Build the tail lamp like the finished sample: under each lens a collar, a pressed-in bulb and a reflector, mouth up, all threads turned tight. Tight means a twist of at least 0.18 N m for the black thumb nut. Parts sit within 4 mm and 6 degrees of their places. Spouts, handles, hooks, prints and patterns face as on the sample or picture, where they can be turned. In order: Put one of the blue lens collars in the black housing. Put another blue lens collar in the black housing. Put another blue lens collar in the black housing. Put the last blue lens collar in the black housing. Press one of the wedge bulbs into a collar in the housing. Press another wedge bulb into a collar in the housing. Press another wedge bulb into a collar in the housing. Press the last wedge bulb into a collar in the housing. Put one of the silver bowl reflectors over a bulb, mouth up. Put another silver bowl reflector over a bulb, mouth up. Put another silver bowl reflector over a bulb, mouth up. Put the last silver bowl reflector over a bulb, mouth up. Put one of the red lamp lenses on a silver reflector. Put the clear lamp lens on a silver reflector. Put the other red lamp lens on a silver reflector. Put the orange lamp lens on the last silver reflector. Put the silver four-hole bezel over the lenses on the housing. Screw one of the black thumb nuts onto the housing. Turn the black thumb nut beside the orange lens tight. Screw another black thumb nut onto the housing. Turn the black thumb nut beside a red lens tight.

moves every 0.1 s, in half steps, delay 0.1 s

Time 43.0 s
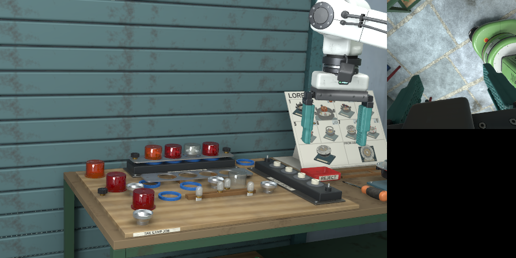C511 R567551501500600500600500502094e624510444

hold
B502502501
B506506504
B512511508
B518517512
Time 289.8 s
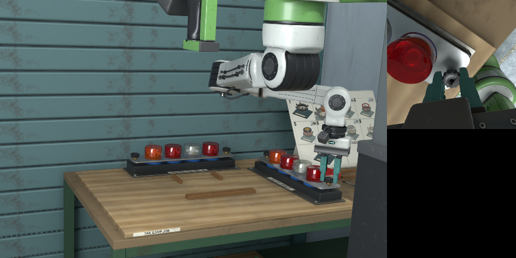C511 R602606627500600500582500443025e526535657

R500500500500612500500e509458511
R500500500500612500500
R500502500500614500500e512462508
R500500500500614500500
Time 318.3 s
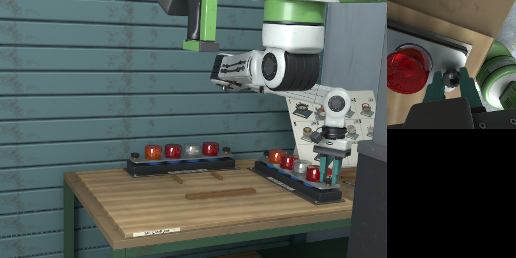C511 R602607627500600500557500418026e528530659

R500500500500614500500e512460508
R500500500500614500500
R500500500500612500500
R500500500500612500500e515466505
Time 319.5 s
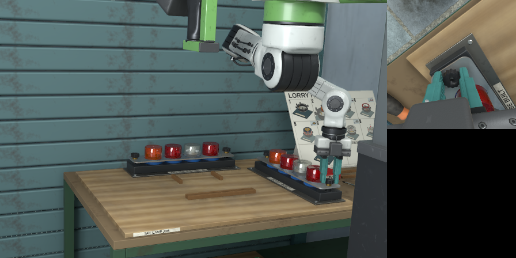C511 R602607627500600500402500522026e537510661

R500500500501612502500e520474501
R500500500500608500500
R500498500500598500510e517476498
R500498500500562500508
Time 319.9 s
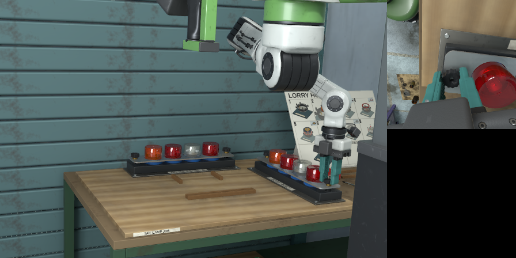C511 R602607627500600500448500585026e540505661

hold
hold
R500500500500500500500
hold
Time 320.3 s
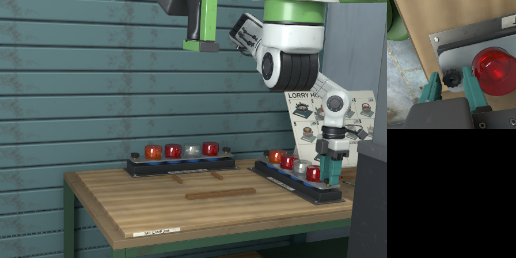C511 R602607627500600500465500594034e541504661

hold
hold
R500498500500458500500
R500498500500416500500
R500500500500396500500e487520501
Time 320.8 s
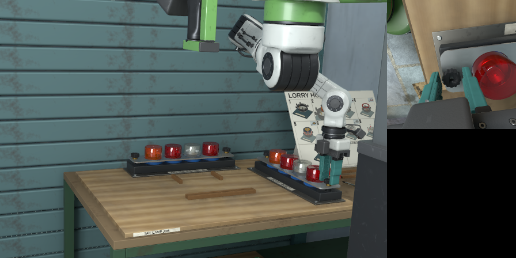C511 R602607627500600500438500579034e539506661

R500500500500390500500
R500500500501386502500
R500500500500386500500e489524499
R502500499500388500500
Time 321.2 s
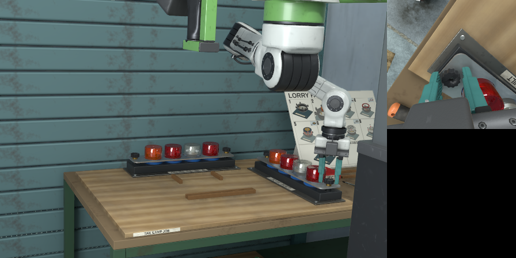C511 R602607627500600500400500498034e536511661

R500500500500388500500
R500500500500388500500e487528498
R500498500500388500500
R500500500500386500500
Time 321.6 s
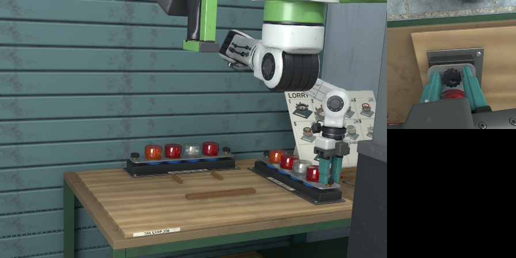C511 R602607627500600500426500432034e533517660

R500500500500386500500e487528498
R502500499500388500500
R502498499500388500500
R500500500500386500500e488532495
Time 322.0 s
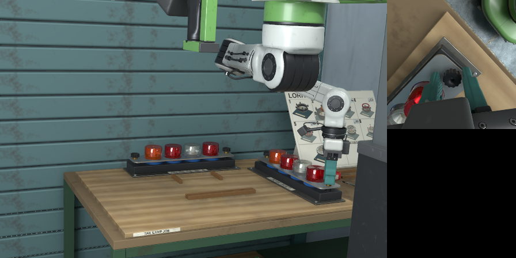C511 R602607627501600500501500400034e530524659

R500500500500386500500
R500500500500388500500
R499500498500388500500e488538492
R500500500500388500500
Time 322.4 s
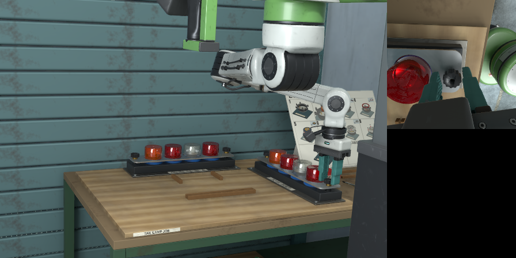C511 R602607627500600500575500434034e527532658

R502500499500388500500e492538491
R500500500500386500500
R500498500500386500500e489542488
R500500500500388500500
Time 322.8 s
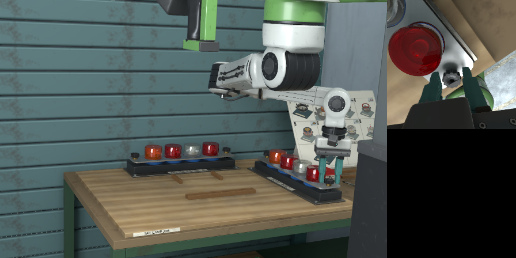C511 R602607627500600500599500511034e525541655

R502500499500390500500e492546485
R502500499500392500500
R500500500500402500500e492538485
R500500500500440500500
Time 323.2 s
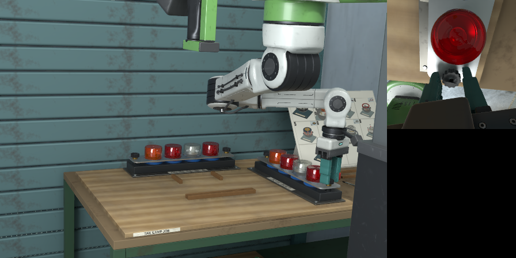C511 R602607627500600500563500578034e523551652

R500498500500478500500
hold
R499500498500500500481
hold
hold
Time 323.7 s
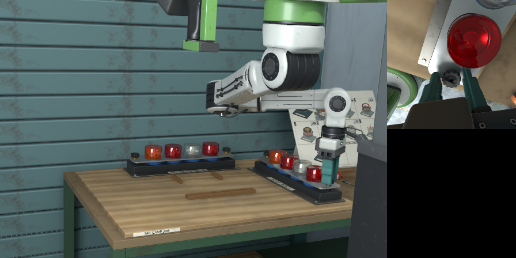C511 R602607627500600500554500584034e523552651

hold
hold
hold
R500498500500508500500
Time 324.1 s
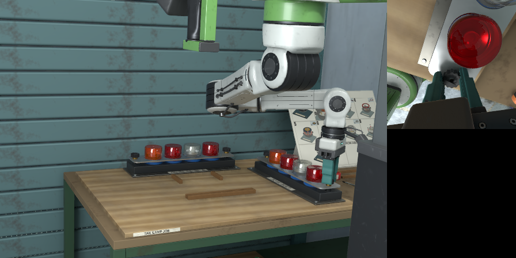C511 R602607627500600500555500583025e523552651

R500500500500542500500
R500500500500580500500e505462514
R500500500500602500500
R500500500500610500500e507452517
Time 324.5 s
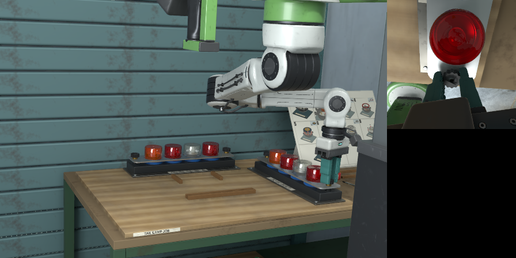C511 R602607627500600500588500547025e524545654

R500500500500612500500
R500500500500612500500e510454515
R500500500500612500500
R500500500500614500500e511456512
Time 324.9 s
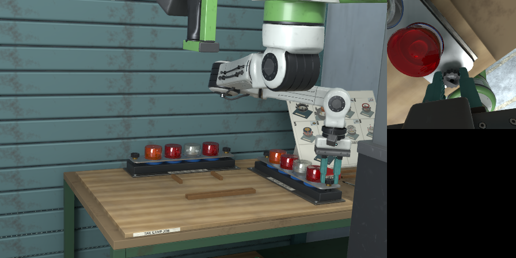C511 R602607627500600500594500467025e526536657

R500500500500614500500
R500500500500612500500
R500500500500612500500e515460508
R500500500500614500500
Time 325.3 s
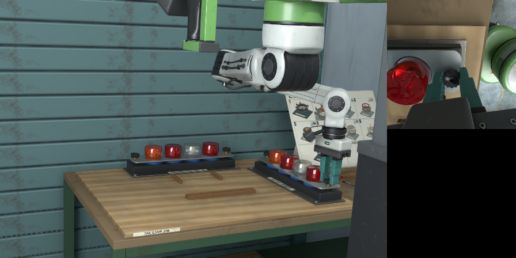C511 R602607627500600500529500404025e529527659

R500500500500614500500
R500500500500612500500e512464508
R500500500500612500500
R498500501500614500500
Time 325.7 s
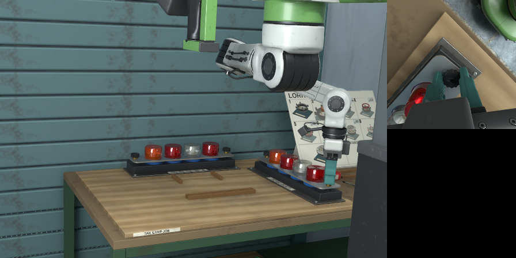C511 R602607627500600500458500409025e532520660

R498500501500614500500e515468502
R498500501500612500500
R500500500500612500500e515470502
R500500500500612500500
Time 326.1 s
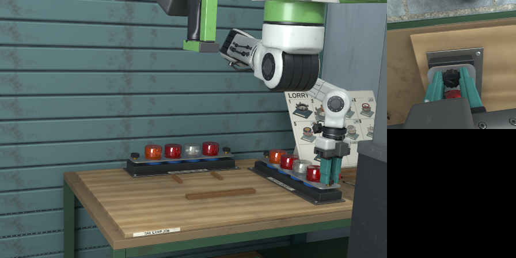C511 R602607627500600500405500470025e535514661

R500500500500614500500e517470501
R498500501500614500500
R500500500500612500500e518472500
R501500502500612500500
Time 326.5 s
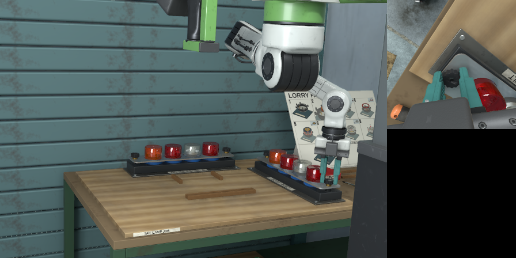C511 R602607627500600500414500551025e539508661

R501500502500608500500
R501500502500598500500e513480499
R500500500500562500500
R500498500500526500500
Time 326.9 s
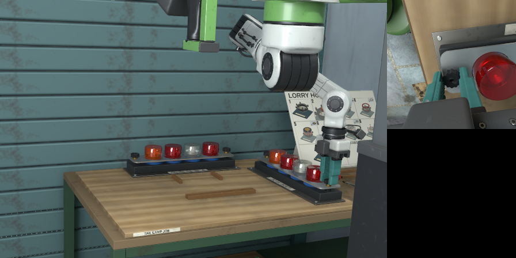C511 R602607627500600500461500592026e541504661

hold
hold
R500498500500502500510
R500498500500502500508
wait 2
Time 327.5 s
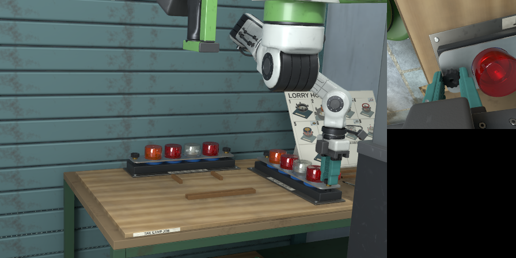C511 R602607627500600500464500593025e541504661

hold
R500500500
hold
hold
hold
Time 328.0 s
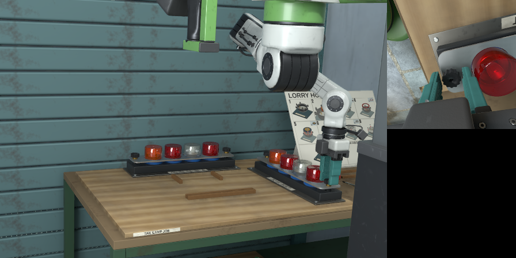C511 R602607627500600500464500593034e541504661

R500488500
R500474500
R500452500
R500432497500500500536
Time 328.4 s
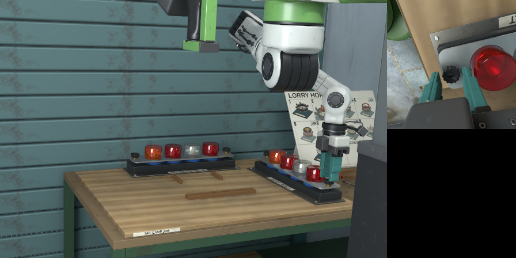C511 R602602627500600500464500593034e539500659

R503414492e470460484
R507406486e467480487
R511414477e478490493
R513428470e496500498
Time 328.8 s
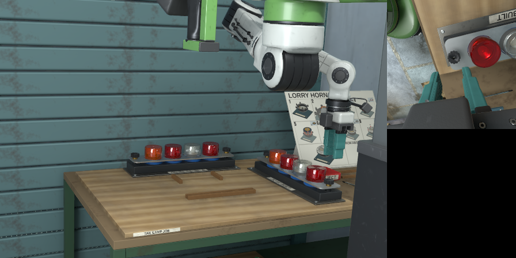C511 R603583625500600500464500593039e534493657

R512450474e505508503
R508470482e507510505
R505486490e503508503
hold
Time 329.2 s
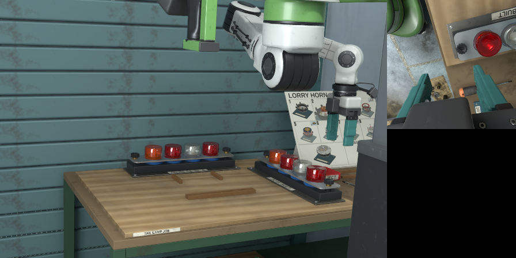C511 R605575621500600500464500593070e534495657

hold
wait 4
R502502499
hold
hold
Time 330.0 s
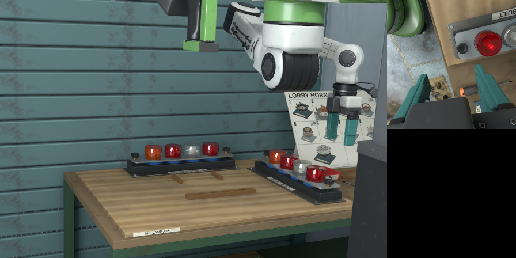C511 R605576620500600500464500593070e535495657

R500498500
hold
hold
hold
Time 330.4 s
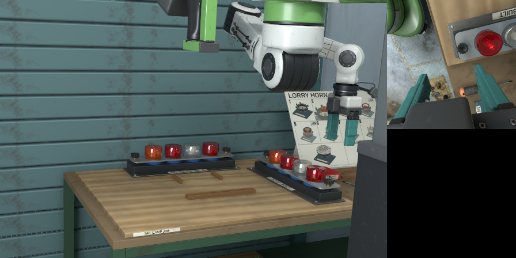C511 R605575620500600500464500593070e535495657

hold
hold
hold
hold
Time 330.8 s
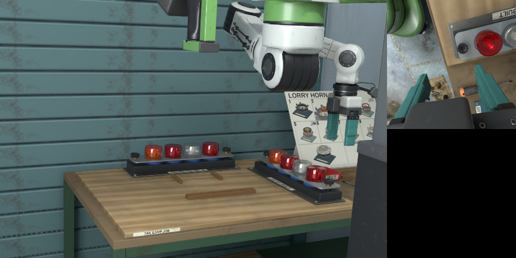C511 R605575620500600500464500593070e535495657

done
